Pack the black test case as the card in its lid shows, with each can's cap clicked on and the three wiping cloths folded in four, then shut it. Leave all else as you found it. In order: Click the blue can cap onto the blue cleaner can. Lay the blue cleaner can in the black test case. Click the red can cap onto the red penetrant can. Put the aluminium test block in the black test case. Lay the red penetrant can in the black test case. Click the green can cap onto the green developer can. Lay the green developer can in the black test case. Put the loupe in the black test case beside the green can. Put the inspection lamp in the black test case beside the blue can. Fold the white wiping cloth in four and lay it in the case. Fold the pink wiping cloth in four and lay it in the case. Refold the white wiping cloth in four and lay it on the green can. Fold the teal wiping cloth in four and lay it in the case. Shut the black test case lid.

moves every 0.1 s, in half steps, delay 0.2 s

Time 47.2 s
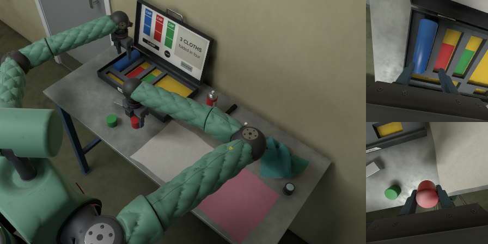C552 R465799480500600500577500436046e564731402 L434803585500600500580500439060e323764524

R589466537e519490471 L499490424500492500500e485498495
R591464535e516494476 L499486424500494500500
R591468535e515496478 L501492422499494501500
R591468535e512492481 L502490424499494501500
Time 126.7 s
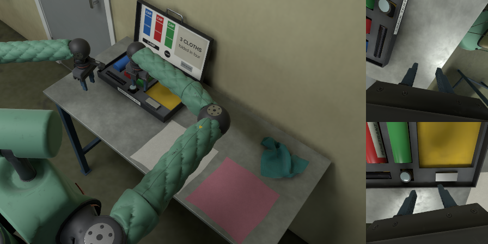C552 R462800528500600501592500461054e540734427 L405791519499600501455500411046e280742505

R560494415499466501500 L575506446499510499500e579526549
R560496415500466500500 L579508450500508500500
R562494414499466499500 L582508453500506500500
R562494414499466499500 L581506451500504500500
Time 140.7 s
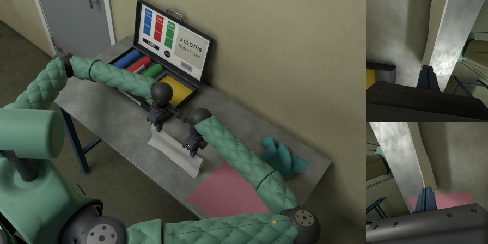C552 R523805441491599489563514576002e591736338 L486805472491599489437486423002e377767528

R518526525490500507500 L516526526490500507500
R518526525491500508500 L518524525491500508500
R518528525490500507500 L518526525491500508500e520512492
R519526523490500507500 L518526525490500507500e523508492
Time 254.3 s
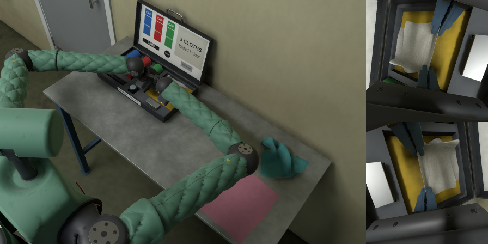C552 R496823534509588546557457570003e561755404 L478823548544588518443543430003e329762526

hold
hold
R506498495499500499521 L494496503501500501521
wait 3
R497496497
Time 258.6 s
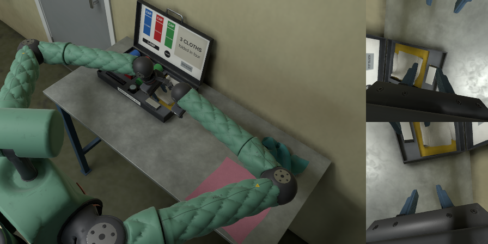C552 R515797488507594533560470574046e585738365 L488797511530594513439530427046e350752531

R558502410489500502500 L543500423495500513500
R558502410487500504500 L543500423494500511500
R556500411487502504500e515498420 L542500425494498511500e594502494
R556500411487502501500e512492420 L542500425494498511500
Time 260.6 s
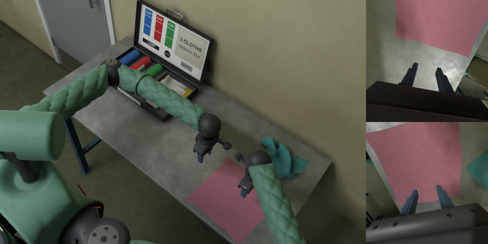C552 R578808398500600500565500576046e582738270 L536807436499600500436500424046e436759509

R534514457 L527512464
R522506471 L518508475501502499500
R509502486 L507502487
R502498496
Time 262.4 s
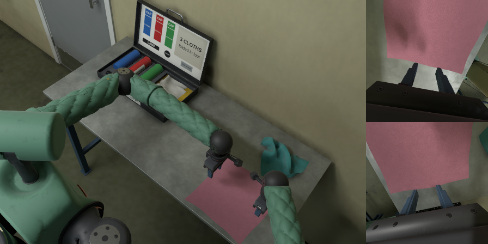C552 R588814386500600500566500575046e578739262 L544813425500600500434500425046e444763502

R496532498499500499500 L493536496499498499500
R494534500 L494536497
R496534501 L496538498e505520490
R497530500 L497534497
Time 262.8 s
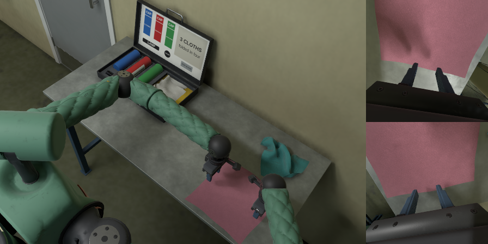C552 R588821386500600500566500575046e579739263 L544820425500600500435500424046e443767502

R496526498 L497528497
R496520498 L496522498500500500500
R497512500 L497514500
R497504500
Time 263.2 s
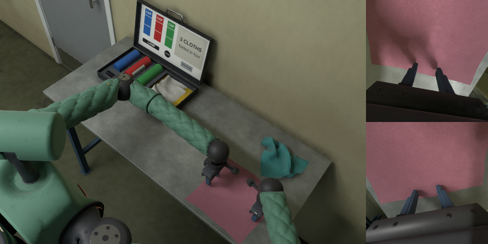C552 R588828386500600500566500575046e579741264 L543828424500600500435500424046e442770501

hold
hold
R497502500500500500497 L497500500500500500497
hold
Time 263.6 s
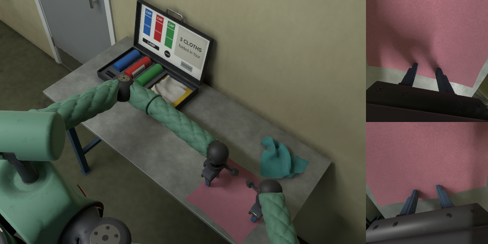C552 R588829386500600500566500575046e580741264 L543829424500600500435500424046e443771501

hold
R497502500500500500497 L499500501500500500497
hold
R497502500500500500497 L497500500500500500497
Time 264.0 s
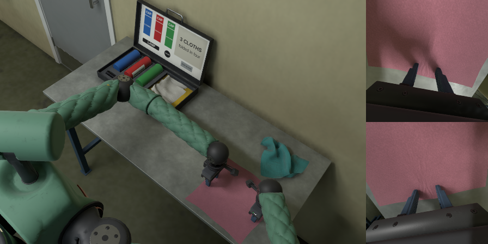C552 R588829386500600500566500575040e580741265 L543829424500600500435500424040e443771501

hold
R499502499500498500497 L499500499500500500497
hold
R497502500500500500497 L497500500500500500497
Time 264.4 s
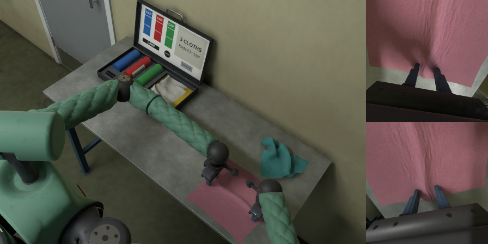C552 R588829386500600500565500576035e580741265 L543829424500600500435500424034e443771501

hold
R497502500500500500497 L497500500500500500497
hold
R496502498500500500497 L496500498499500499497
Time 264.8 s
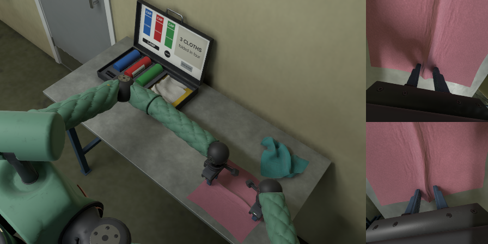C552 R588829386500600499565500576029e580741265 L544829424500600500435500424028e443770501

hold
R499502499500500500497 L497500500500500500497
hold
R499502499501500501497 L497500500500500500497
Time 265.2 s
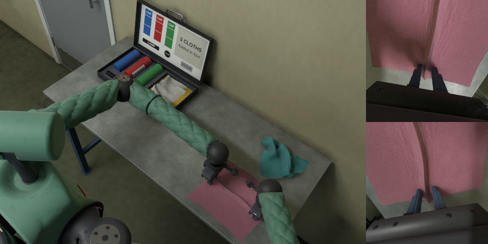C552 R588829386500600499565500576023e580741265 L543829424500600500435500424022e443771501

hold
R496502498500500500497 L497500500500500500497
hold
R497502500500500500497 L497500500500500500497
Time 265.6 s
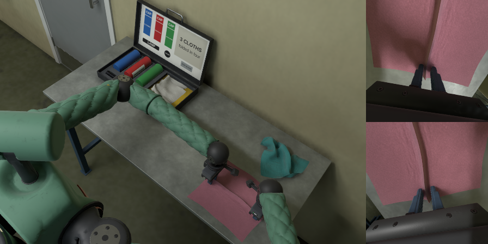C552 R588829386500600500565500576017e579741264 L543829424500600500435500424016e443771501

hold
R497502500500500500497 L496500498500500500497
hold
R497502500500500500497 L497500500500500500497
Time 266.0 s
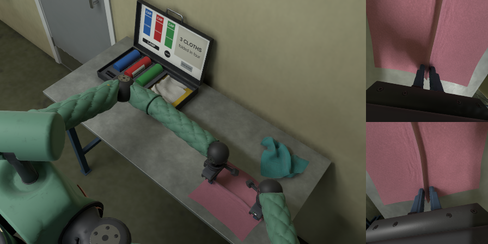C552 R588829386500600500565500576011e580741264 L543829424500600500435500424011e443771501

hold
R497502500500500500497 L497500500500500500497
hold
hold
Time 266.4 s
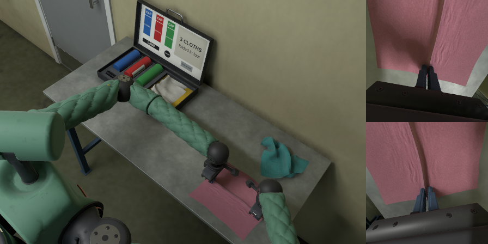C552 R588829386500600500565500576002e580741265 L543829424500600500435500424002e443771501

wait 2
R496494498 L496494498499500499508
R496486498 L496484498
R496472498 L493470498
R493460498 L493460498
R490452495 L490454498
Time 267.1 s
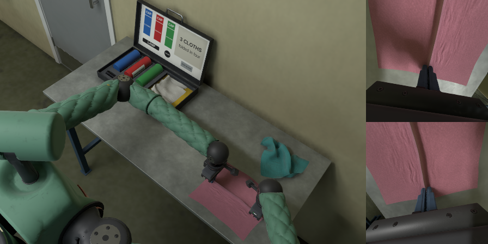C552 R588828386500600500565500576002e579741264 L543827424500600499435500424002e442770501

R490448495 L487448495
R487448495 L485446495
R483450497 L480450497501498501500e504474504
R477452497 L476452495
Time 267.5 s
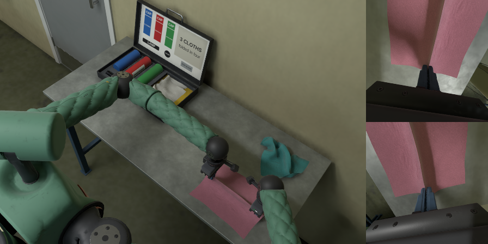C552 R586818386500600500565500576002e578739261 L542818424501600499435500424002e442765503

R475450496 L472450494
R472452494500498500500 L469454493499498501500
R470454495 L468456495
R469456493500498500500 L466456493500498500500
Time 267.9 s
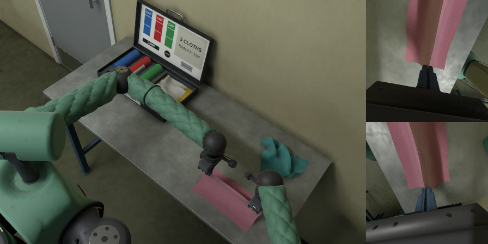C552 R582808385500600500565500576002e577737259 L537808423500600500435500424002e441760505

R470456495 L468458492
R473460495500498500500 L471460492
R476466495 L475466494500498500500
R482472498 L480472497
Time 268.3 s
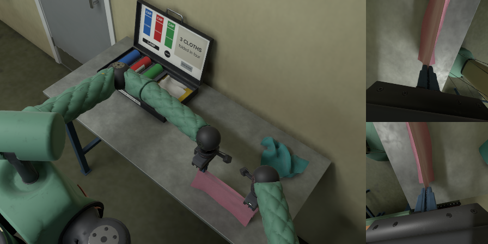C552 R576800384500600500564500577002e576736257 L531799421500600500436500423002e439757507

R486480497 L484480498
R490488498
hold
hold
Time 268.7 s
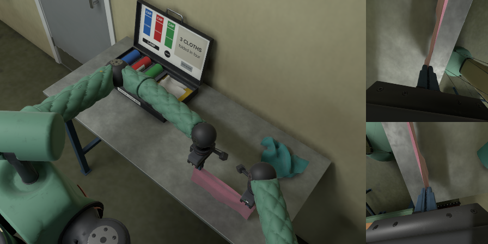C552 R573795383500600500564500577002e576736257 L527795420501600500437500422002e438755508

hold
hold
hold
hold
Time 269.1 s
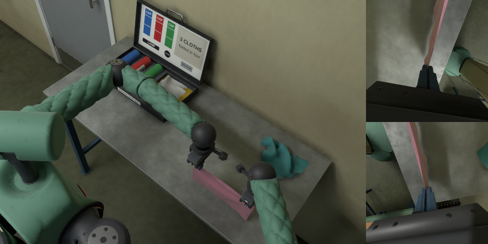C552 R573795383500600500564500577002e576736257 L527795420500600500437500422002e438755508

hold
hold
hold
hold
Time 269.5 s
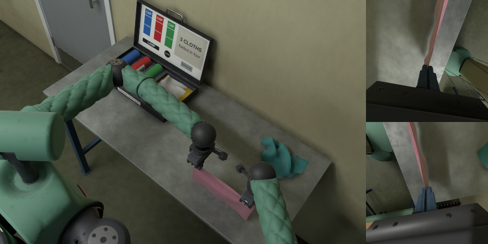C552 R573795383500600500564500577002e576736257 L527795420500600500437500422002e438755508

hold
R501500504e508496514 L500500503499500501500
R505506509497498500500e514498520 L503506509497500503500
R511512514494498503500e519500532 L508512514497500503500
R512516519493500504500 L512518519496500504500
R516518523491500505500 L518520525493500507500
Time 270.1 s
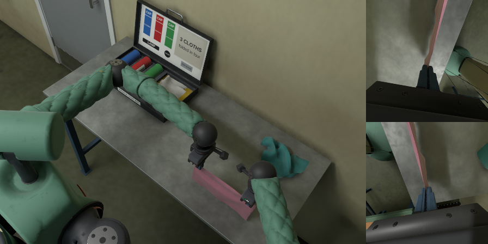C552 R574797385499600498563502578002e577735260 L529797422499600498437498422002e437757508

R518522525491500505500 L516524526491500508500
R520526525488500508500 L516524526490500510500
R518526525487500510500 L518524525488500508500
R518524525488500508500 L519524526488500508500
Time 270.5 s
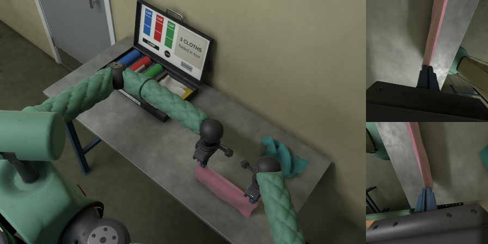C552 R579802390494599491563511577002e582736269 L533802427493599492437489423002e437761508

R518524525488500508500 L516526526490500510500
R518524525488500508500 L516526523490500510500
R518524525488500511500e518506563 L516526523487500510500e510520488
R519526523487500510500 L516526526487500510500
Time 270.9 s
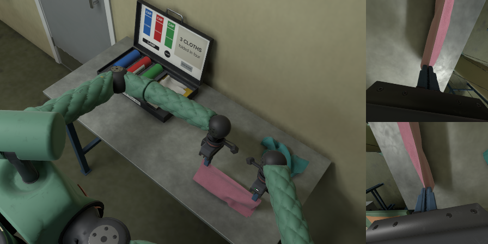C552 R583808396487598483562522576002e585738279 L537808433486598483439478424002e437765507

R518526525488500508500 L516526526487500510500
R518526525487500510500 L516526526487500510500
R518526525487500510500 L518526525488500511500
R518526525488500508500 L516526523490500510500
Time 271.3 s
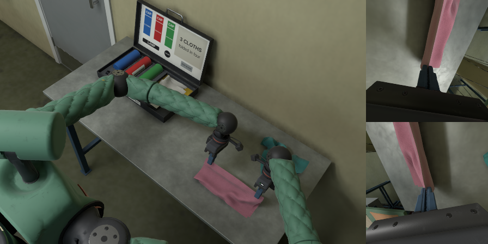C552 R587814401479594474560533573002e588739291 L542814438479594474441466427002e438770505

R518526522488500508500 L516526523491500508500
R519526523490500507500 L516526526490500507500
R518526525491500505500 L516526526490500507500
R515522522491500505500 L513524523493500507500
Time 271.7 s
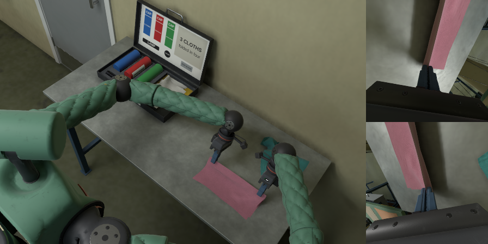C552 R592821406473590466557543570002e590742302 L546820443472590466443456430002e440773501

R514518517493498504500 L512520519494500505500
R511514514496498504500e503508547 L510514513496500504500
R507508510497500503500 L504508510
L500502506
